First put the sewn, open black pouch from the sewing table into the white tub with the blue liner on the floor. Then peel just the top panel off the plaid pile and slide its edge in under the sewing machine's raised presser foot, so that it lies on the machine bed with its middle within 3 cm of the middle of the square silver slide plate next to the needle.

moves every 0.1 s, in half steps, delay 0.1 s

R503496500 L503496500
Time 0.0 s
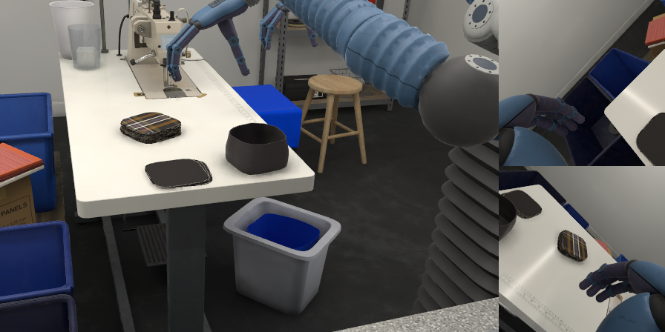C525 R536588628500600500404500471116t515473639i523611642m506611642r489611637e654478690 L489578512500600500596500529116t515527639i523389642m506389642r489389637e576555416

R502498491t500503501i500496500m500496500r500496500
R500502479499498501500t500506502i500493500m500493500r500493500
R499508456499496504500t500509502i500490500m500490500r500490500 L503496497
R499516432499494504500t500510501i500490500m500489500r500490500
R497520411497492506500t500509503i500490500m500489500r500489500
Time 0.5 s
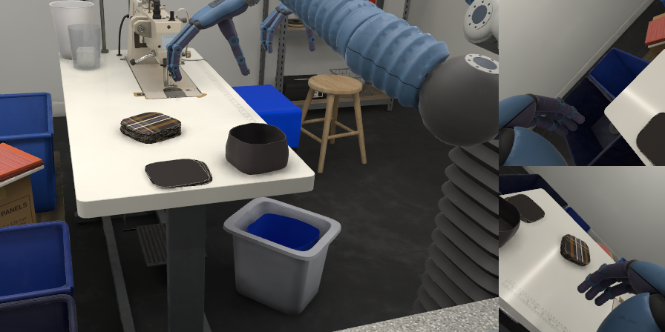C525 R536590621499600500405498469106t515481641i523602642m506602642r489603637e650478689 L489578512500600500596500529116t515527639i523389642m506389642r489389637e576555416

R496526400496490507500t500509501i500490500m500489500r500489500
R496528397496490507500t500511500i500489500m500490500r500489500
R496526394496490507500t500512500i500489500m500490500r500489500
R496524402496492507500t500505500i500489500m500489500r500490500
R497522414496492507500t500504500i500489500m500489500r500490500
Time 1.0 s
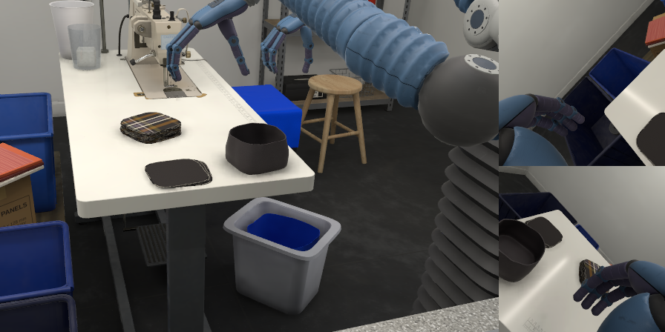C525 R534598593493600497408492461072t515496645i523583642m506583642r490583637e624496696 L488578512500600500596500529116t515527639i523389642m506389642r489389637e576555416

R499518424496494507500i500489500m500489500r500489500e413586513
R499518426497494506500t500506499i500495500m500495500r500495500e416548492
R498520428497494506500t500506501i500495500m500495500r500495500e417496460
R498522425497492506500t500507501e418464439
R499524424496492504500t500510501e415480442
